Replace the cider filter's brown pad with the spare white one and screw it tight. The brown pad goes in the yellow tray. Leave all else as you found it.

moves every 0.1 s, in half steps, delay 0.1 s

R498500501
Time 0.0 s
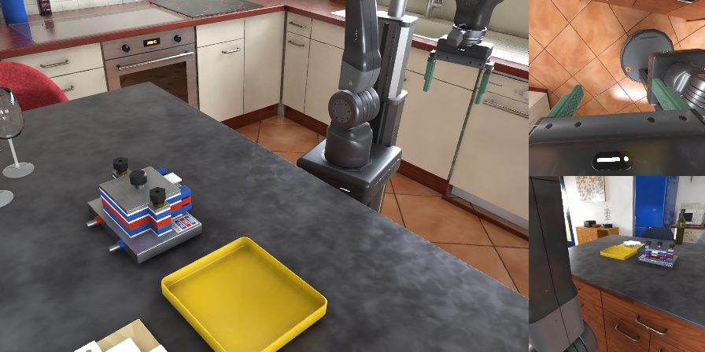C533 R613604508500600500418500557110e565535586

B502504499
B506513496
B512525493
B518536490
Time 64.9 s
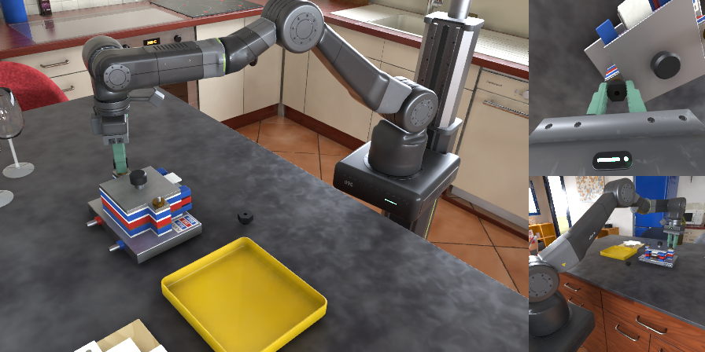C533 R427633462500600500526500403029e515560489

hold
R504498500
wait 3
R503498501500500500514
hold
hold
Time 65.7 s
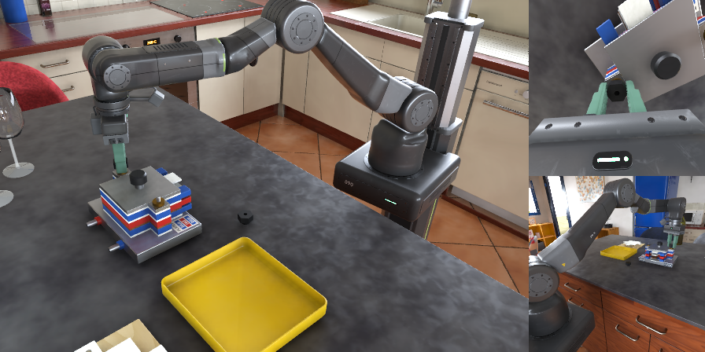C533 R427633462500600500526500404029e515560489

hold
R504498500500504500500
R503496501500540500500
R501494502500586500500
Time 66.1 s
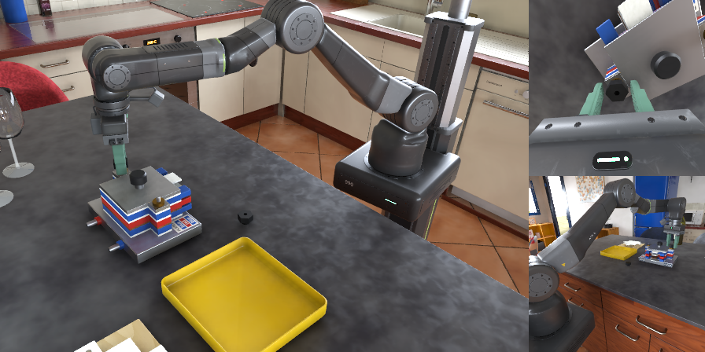C533 R427632462500600500525500403043e515560489

R501494502500610500500
R503496501500614500500
R504498500501616502500
R504498500501616502500
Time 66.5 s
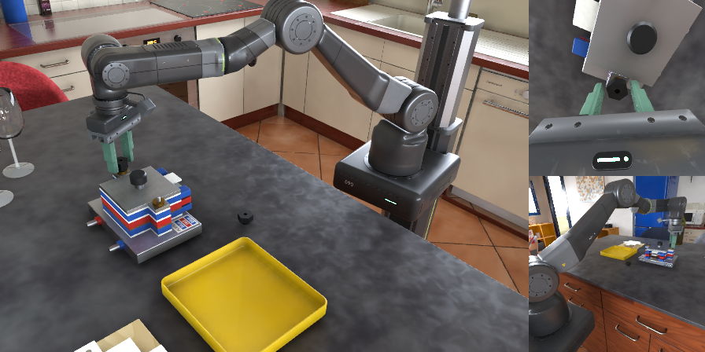C533 R427632462500600500454500411043e515561489

R504498500500616500500
R503498501500616500500
R503498501500618500500
R503498501500618500500
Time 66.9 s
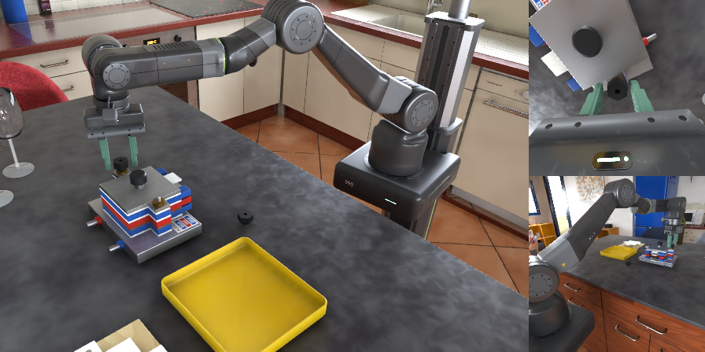C533 R427632462500600501402500478043e515561489

R503498501500616500500
R503500501500616500500
R504498500500616500500
R504498500500616500500
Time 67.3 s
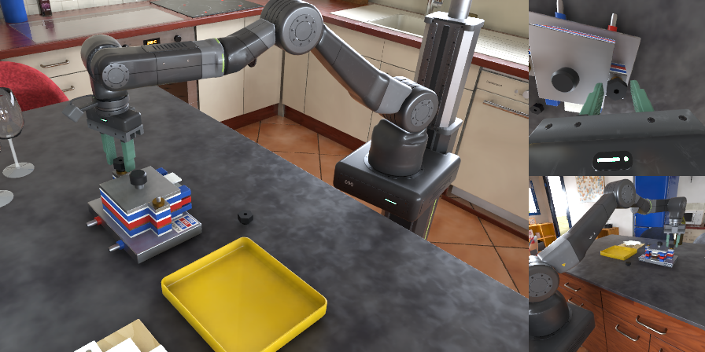C533 R427632462501600500421500561043e515561489

R503498501500616500500
R503500501500616500500
R503498501500616500500
R504498498501616502500
